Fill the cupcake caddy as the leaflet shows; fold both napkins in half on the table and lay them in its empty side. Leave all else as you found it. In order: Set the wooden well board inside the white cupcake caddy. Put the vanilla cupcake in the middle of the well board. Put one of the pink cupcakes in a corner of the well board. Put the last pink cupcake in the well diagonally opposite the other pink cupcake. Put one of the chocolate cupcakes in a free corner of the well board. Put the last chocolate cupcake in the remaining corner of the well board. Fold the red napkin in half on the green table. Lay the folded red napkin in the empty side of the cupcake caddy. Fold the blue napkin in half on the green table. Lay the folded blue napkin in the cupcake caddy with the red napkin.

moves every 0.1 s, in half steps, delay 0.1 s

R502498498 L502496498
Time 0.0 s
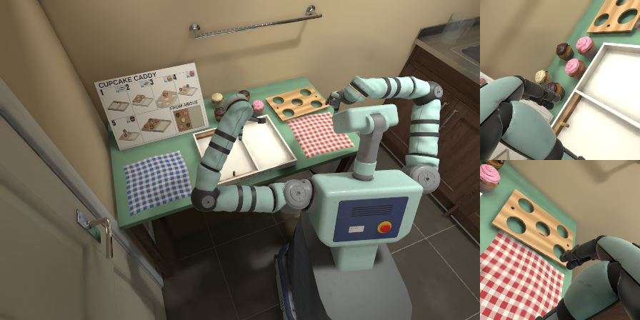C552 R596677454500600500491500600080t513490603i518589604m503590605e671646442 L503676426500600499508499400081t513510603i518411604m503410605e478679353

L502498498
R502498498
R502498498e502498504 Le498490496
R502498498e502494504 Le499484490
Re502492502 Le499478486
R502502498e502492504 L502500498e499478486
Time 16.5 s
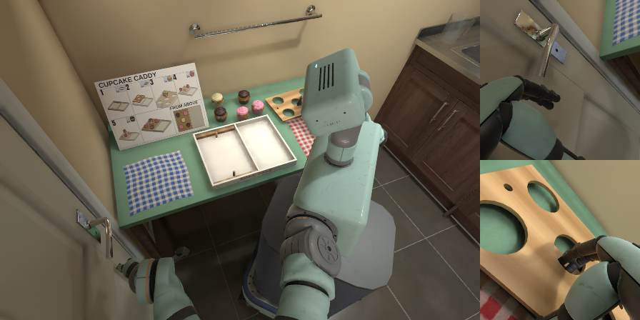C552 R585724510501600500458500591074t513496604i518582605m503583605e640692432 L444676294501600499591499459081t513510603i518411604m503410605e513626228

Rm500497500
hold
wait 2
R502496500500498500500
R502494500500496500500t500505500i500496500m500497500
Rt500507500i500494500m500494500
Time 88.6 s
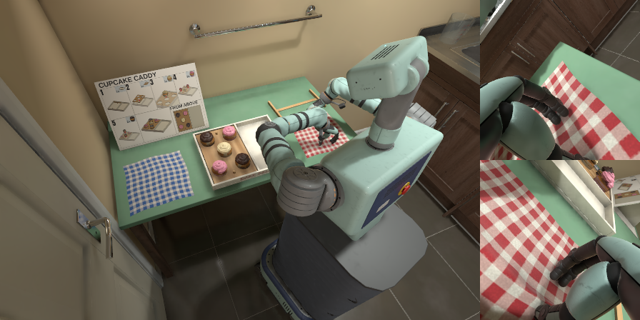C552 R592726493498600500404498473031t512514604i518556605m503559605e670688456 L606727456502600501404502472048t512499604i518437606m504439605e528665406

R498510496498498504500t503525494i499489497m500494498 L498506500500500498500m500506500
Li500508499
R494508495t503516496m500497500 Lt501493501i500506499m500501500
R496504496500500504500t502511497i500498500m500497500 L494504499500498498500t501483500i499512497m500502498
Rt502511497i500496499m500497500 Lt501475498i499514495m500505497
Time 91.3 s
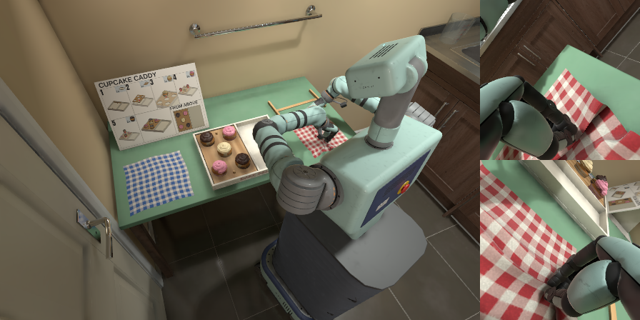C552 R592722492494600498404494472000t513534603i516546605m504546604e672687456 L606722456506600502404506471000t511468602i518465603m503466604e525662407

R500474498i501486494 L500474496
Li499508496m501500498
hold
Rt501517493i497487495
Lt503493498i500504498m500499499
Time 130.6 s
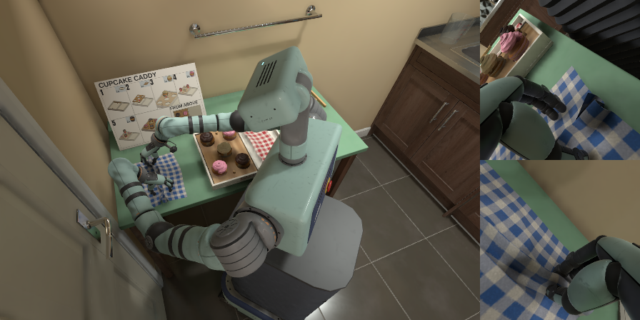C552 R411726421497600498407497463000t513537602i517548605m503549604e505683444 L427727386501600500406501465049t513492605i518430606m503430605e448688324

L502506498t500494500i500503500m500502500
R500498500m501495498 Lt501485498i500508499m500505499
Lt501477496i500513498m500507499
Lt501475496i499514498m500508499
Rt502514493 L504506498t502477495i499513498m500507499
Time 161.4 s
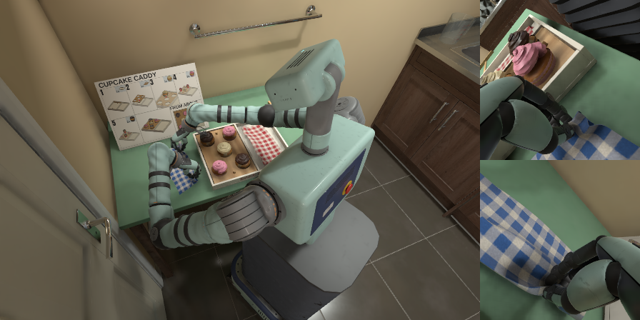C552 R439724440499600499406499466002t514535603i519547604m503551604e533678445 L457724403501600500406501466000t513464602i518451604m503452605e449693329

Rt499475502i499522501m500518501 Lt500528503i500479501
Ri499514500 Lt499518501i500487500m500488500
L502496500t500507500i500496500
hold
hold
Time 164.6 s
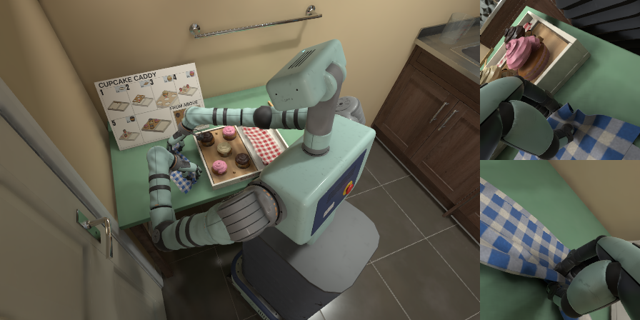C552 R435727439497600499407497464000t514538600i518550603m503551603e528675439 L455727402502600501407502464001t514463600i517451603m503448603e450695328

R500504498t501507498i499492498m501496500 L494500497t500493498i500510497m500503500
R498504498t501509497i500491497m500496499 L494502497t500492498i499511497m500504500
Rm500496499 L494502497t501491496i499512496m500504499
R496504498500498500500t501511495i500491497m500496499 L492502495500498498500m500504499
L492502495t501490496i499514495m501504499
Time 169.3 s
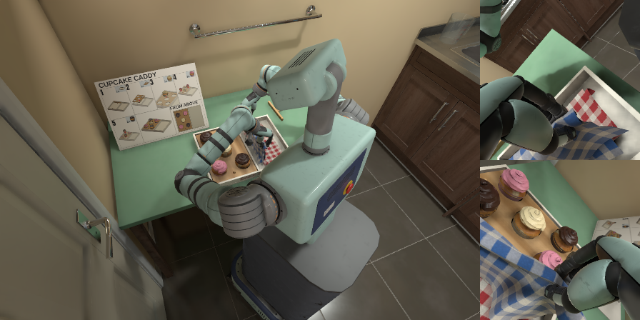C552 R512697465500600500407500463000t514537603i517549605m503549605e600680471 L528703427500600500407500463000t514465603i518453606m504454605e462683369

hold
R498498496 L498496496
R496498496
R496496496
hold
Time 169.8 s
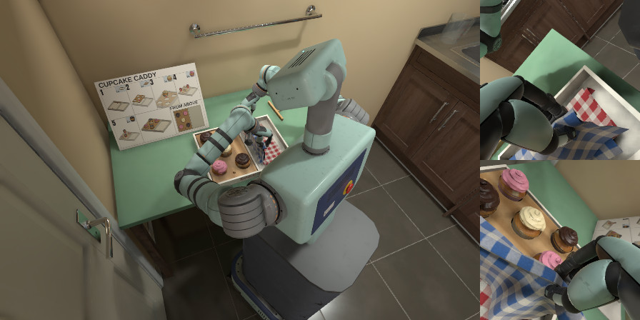C552 R512697465500600500407500463000t514537603i517549605m503549605e600680471 L528702427500600500407500463000t514465603i518453606m504454605e462683368

hold
hold
hold
hold
hold
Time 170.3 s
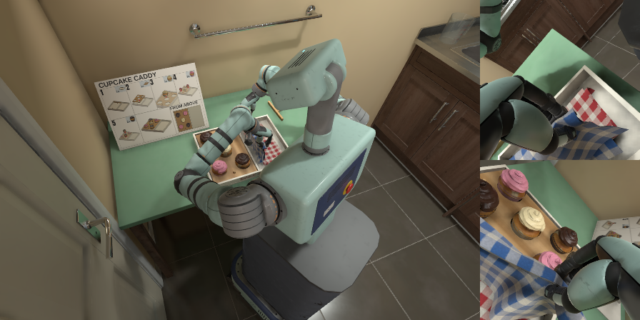C552 R512697465500600500407500463000t514537603i517549605m503549605e600680471 L528702427500600500407500463000t514465603i518453606m504454605e462683368

hold
R516510504 L512506503
R531522511 L525516511
R537528516 L531520513
R535530516 L531522513
R533532515 L529524511
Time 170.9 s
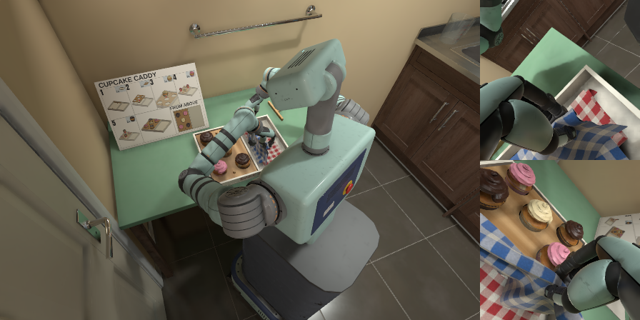C552 R518703468500600500407500463000t514537603i517549605m503549605e608682468 L533706430500600500407500463000t514465603i518453606m504454605e467685371

R533534513 L527526511
R531536511 L527528511
R531538511 L527528509e534520503
R527538511 L523528508
R525536509t501510496i500491497 L521528506
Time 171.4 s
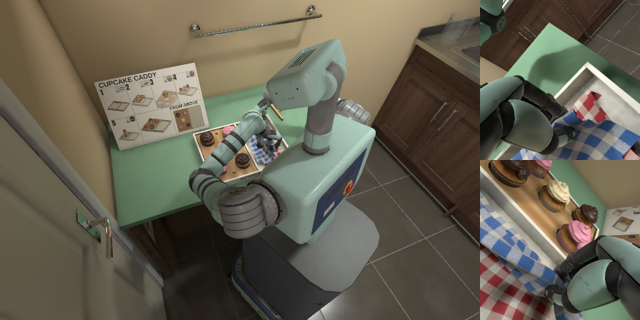C552 R527713472500600500407500463000t514537603i517549605m503549605e615687462 L540715433500600499407500463000t514465603i518453606m504454605e475690372

R521534506t500504498i500495498m500499499 L520526506t500495498i499506497m499500499
R518528504t499492501i500504500m500506500e508520481 L514522503t499507500i499495499m499492500
R510514501t499484502i500510501m500511501e503514488 L508512501t499515502i499488500m500487501
Rt499483502i500511501 Lt499517502i500486501
Lt500511501i500491500
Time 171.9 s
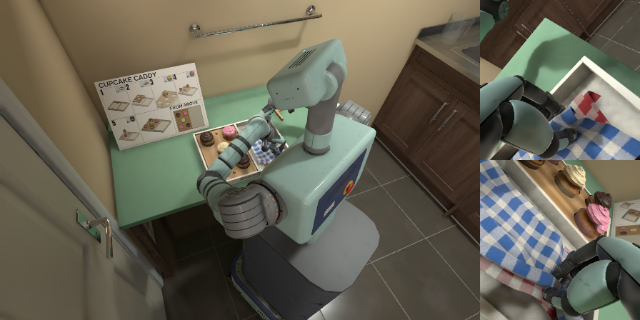C552 R531721474500600500407500463016t513527604i518555605m503556605e618690459 L544721435500600500407500463016t513474604i518446605m503444605e479692372

Rt500495500 Li500497500
R500498498 Lt500501500
hold
hold
R500498496500500502500t500502500i500497500m500498500 L500494496500500498500t500497500i500503500m500502500
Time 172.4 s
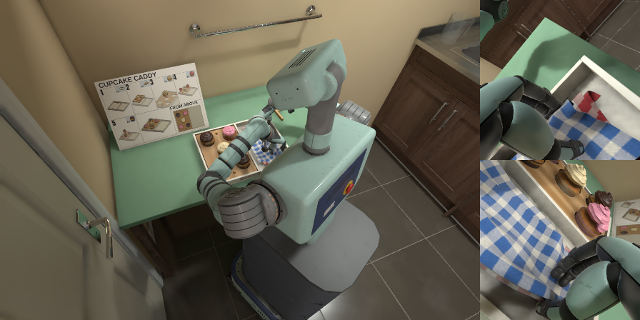C552 R531721474500600500407500463028t513519604i518560605m503559606e618690459 L544721435500600500407500463028t513481605i518440605m504441606e479692372

R500500496500500504500t500505499m500498499 Lt500495499m500502499
Rt500503500i500498500m500497500 L500494498502500498500t500498500m500503500
Rt500504500i500495500m500495500 Lt500496500i500505500m500505500
Rt500503500i500495500 L498498498500500498500i500505500
R500496498498500502500t500504500i500494500m500495500 Lt500496500i500506500m500506500
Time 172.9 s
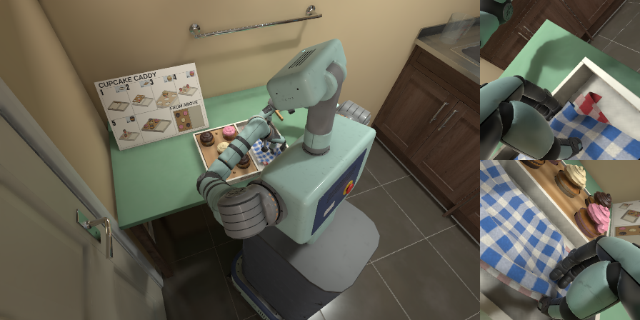C552 R531722474498600500407498463019t513524604i518555606m503555605e618691458 L544720435502600501407502463019t513477604i518445605m504445606e478692372

Rt500503500i500495500m500495500 Lt500496500i500505500m500505500
Rt500503500i500494500m500495500 L500496498502500498500t500496500i500506500m500506500
Rt500504500i500494500m500494500 Lt500496500i500506500m500506500
R500496498500500502500t500504500i500494500m500494500 L500496496t500496500i500506500m500506500
Rt500504500i500494499m500494499 Lt500496500i500506499m500506499
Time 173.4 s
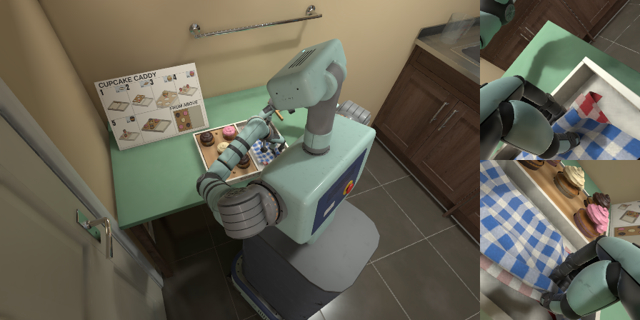C552 R531721474497600498407497463005t513529604i518546606m503547606e619691457 L544720435503600501407503463005t513471604i518454606m504454606e478693371

Rt500504500i500493498m500494499 Lt500496500i500507498m500506499
Rt500504500m500495500 Lt500495500m500505500
Rt500506500m500495500 Lt500494500m500505500
Rt500502500 Lt500493498i499503499m500502499
Rt500506498i499498499 Lt501484495i499509497m500505497
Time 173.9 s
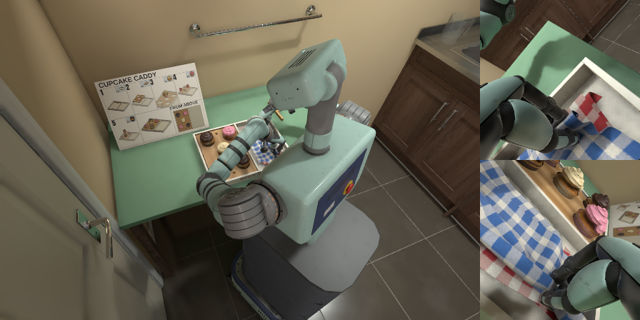C552 R531721474496600498407496463000t513530606i518543605m503541606e619691457 L544720435503600501407503463000t513470606i518458605m504459607e478693371

Rt501515495i499493497m501494497 Lt502477491i498514494m500508495
Rt502522492i498488495m502492496 Lt502477490i498515493
Rt502524490i498486494m502492495 Lt502476490m501508496
Li497515493
hold
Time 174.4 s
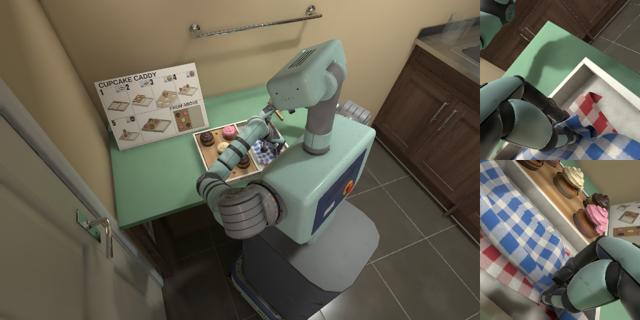C552 R531721474496600498407496463000t514530605i518542605m507541606e619691457 L544720435503600501407503463000t512468605i518458605m502461605e478693371

hold
hold
R498494498 L500496498
R494480497t501522491i497488495 L494482497t503477491
R488464497 L488468497i497514493
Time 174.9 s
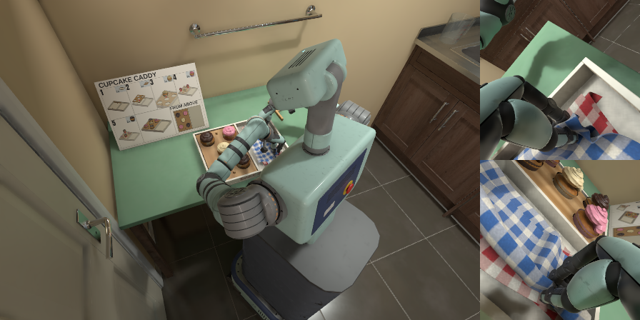C552 R531721474497600498407496463000t514531605i519542605m507541606e618690458 L544720435503600501407503463000t512468605i519459605m502461606e478692372

R482456494t501521492 L482462494t503478491
R477452492502500498500m497492496 L477462490500500502500i497514494
R471452487502500496500t501521492 L473460487498500502500
R467452485i502488495 L469460485498500504500t503479492
R464458482500500498500 L467466485
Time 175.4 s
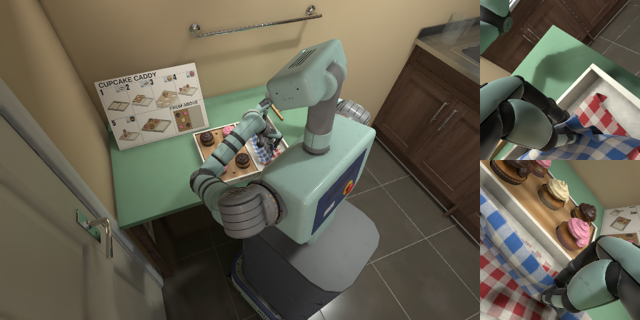C552 R525709473498600500407498463000t513531605i514542605m502538605e613684466 L538710433502600501407502463000t512468605i519459605m502461606e470686373

R460466482500500498500e456492520 L465472484i497513494e475488491
R458474482e452498513 L464478482498500502500e475492487
R458480480500500500500e455500512 L464484482
R460484480e457500508 L467486485
R465488484 L471490487
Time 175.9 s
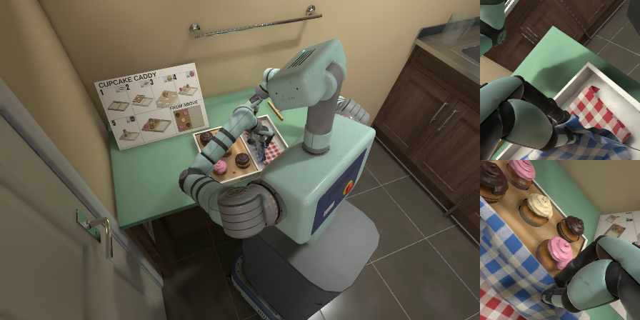C552 R514702468500600500407500463000t513531605i514543605m502538605e601682470 L528704430500600500407500463000t512468605i519459605m502461606e463684369

R481492490 L485492490
R495496493
hold
L500498498
hold
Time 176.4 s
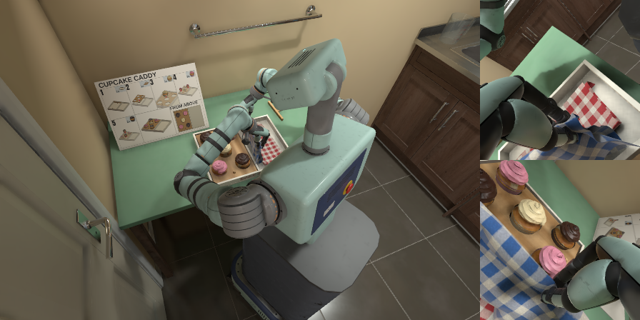C552 R510701467500600500407500463000t513531605i514543605m502538605e599682470 L525703428500600500407500463000t512468605i519459605m502461606e462683368

hold
hold
R512502503 L514506501
R523510508 L525516507
R529516509 L525524509
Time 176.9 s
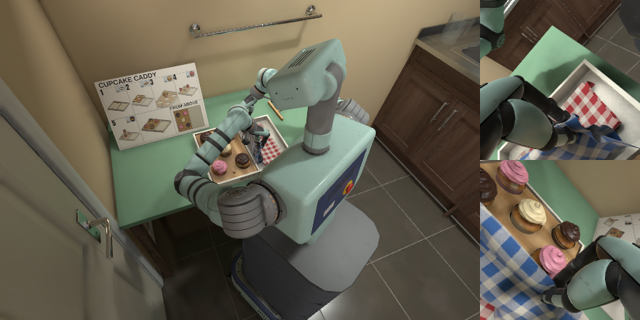C552 R511702468500600500407500463000t513531605i514543605m502538605e601682469 L527705429500600499407500463000t512468605i519459605m502461606e464684369

R529520509 L519528508
R525524509 L514528505
R523526508 L512528503
R525526507 L514524501
R525524507 L518520504502500500500
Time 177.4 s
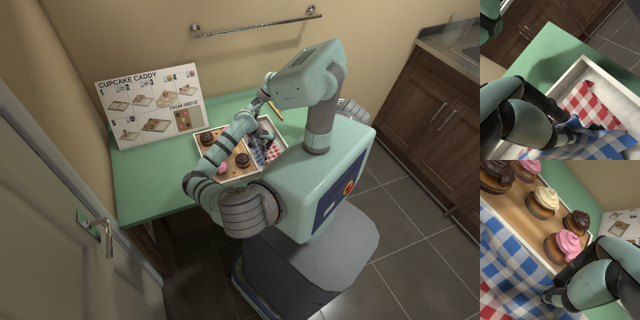C552 R519709471499600499407499463000t513531605i514543605m502538605e609685466 L531713432500600499407499463000t512468605i519459605m502461606e469688369

R527522509 L521516506
R527524509e518514484 L521516506
R525526507e516516481 L522514504
R523524506t501520492i502488495e516512483 L520514504t502479492
R524522504t501512495i503494497m501500498e516510485 L518512504t502487495i498505497m501501498
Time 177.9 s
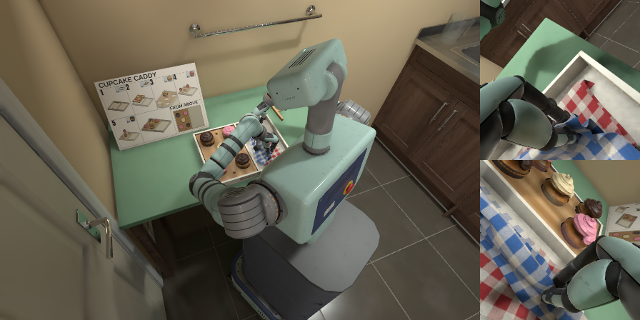C552 R526717473499600499407499463000t513531605i514543605m502538605e615688461 L537719434500600500407500463000t512468605i519459605m502461606e474691370

R520520504t500498498i503506500m501512500 L516510504t501502498i499492500m501489500
R512512501t499488500i502516501m500517501 L510504501t501513499i500481501m500480501
Rt498485500i501518500m500518500 Lt501516500i500482500m501485500
Ri501512500m501513500 Li499487500m501488500
Rt500495500 Lt500505500i499495499
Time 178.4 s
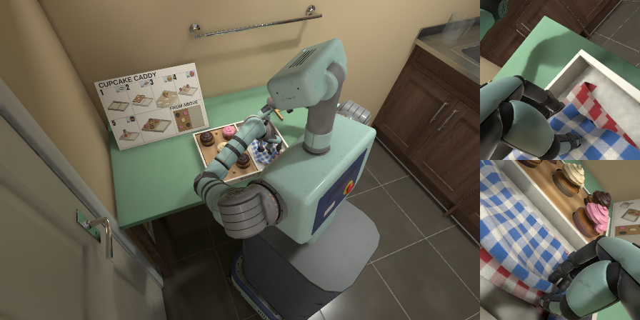C552 R530721474500600500407499463024t512521605i517559606m502556605e617690459 L540721435500600500407500463024t513479605i519442606m503444606e476691371

Rm501502500 Li499499500
hold
hold
R512492501 L512492503
R521484506t500498500i500502500m500502500 L521486506t500502500i500498500m500498500
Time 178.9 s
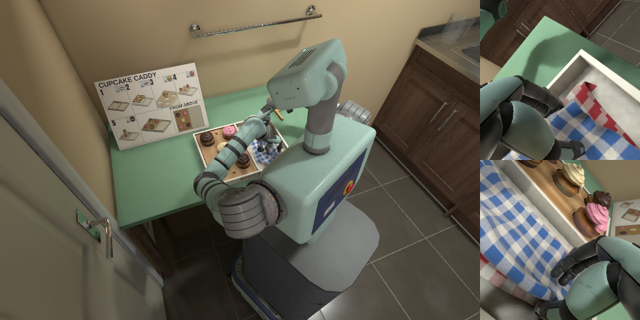C552 R530721475500600500407500463030t513518605i518561606m504560605e618689459 L541720435500600500407500463031t513482604i518439605m503439606e477691372

R520470506t500492500i500507500m500508500 L520470504t500508500i500492500m500492500e514490518
R512454503t500487500i500513500m500513500 L514452501t500513500i500487500m500487500
R504432500t500484500i500516500m500516500 L504432498t500517500i500484500m500484500
R502412498t500487500i500513500m500513500 L498414498i500488500m500488500
R508400501e505442531 L491404493t500508500
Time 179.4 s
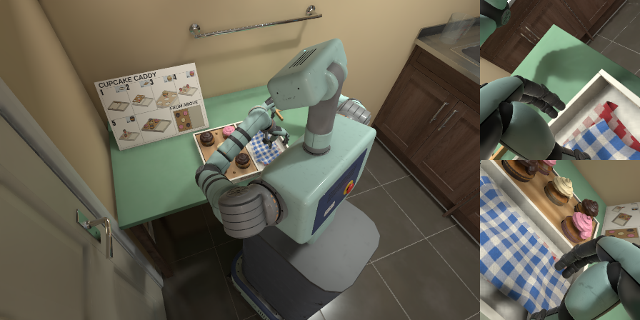C552 R534706476500600500407500463064t512502605i518578606m504578605e621679464 L544706436500600500407500463064t513499605i518422606m503422606e476684378

R518396506e509438527 L483400488
R535404512e524434517 L468404483e450426515
R549414515e534436505 L454414479e439426504
R545432515e528450501 L456432480e454448495
R533452511 L465452484
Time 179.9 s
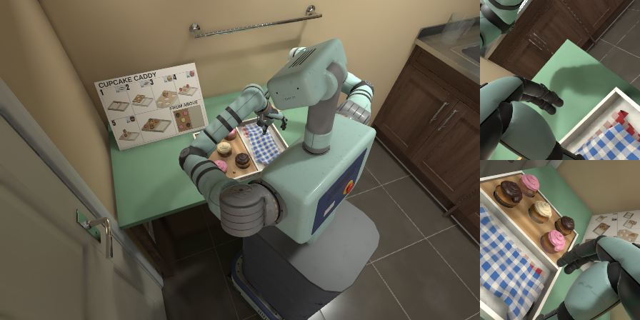C552 R543682480499600500407500463070t512498605i518581606m504581605e628663468 L535682432500600501407500463070t513502605i518420606m503420606e464667380

R518474504 L481474492
hold
hold
R500498498
L500498496
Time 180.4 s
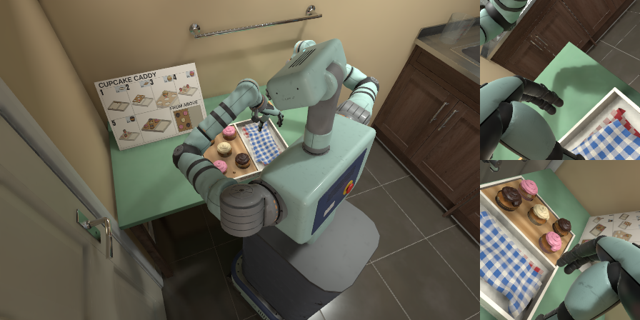C552 R545680481500600500407500463070t512498605i518581606m504581605e630660468 L532679432500600500407500463070t513502605i518420606m503420606e462664380

hold
L500498496
L500498496
L500498496
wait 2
Lt504497501i500497499m500499499
Lt527481500i501486496m500491499
Lt545459489i502475489m500478497
Lt542439473i504469482m500461487
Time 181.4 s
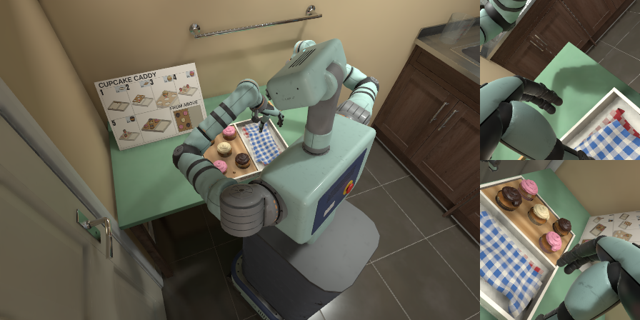C552 R545680481500600500407500463070t512498605i518581606m504581605e629660468 L532680432500600500407500463068t530493606i518411603m503414605e462665380

Lt514433461i504474480m501466485
Lt488447467m501476484
Lt486473482i501493493
Lt492493496i499501501m500497497
Lt498506505i494519516m499518513
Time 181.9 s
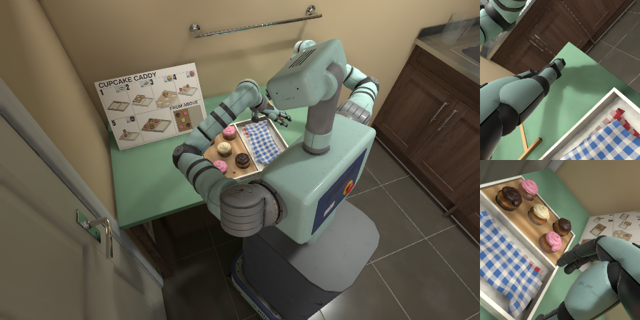C552 R545680481500600500407500463070t512498605i518581606m504581605e629660468 L532680432500600500407500463027t552416564i523380582m504372587e462665380

Lt494517510i491546525m499559517
Lt485528509i494568519m501583489
Lt475535501i498561506m502567464
Lt475531494i501536498m503531463
Lt483519495i501514497
